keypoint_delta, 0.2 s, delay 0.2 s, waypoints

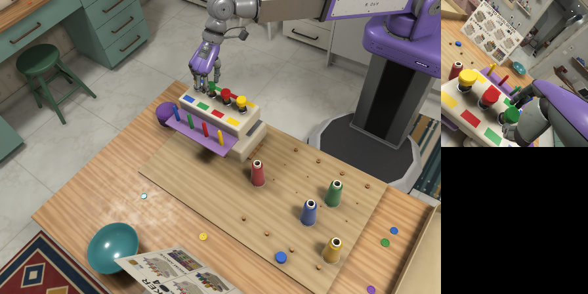R -120 783 794, 0 100 2, -58 1 -82, 38, tips 15 21 122, 24 74 123, 6 74 123, -9 31 78, -18 32 69. Base. Camera 1037, -9 81 58, 99 11 0

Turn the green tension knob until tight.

R499500502478500497523499498t500505500i500494500m500494500r500499499l500500501 B500501500
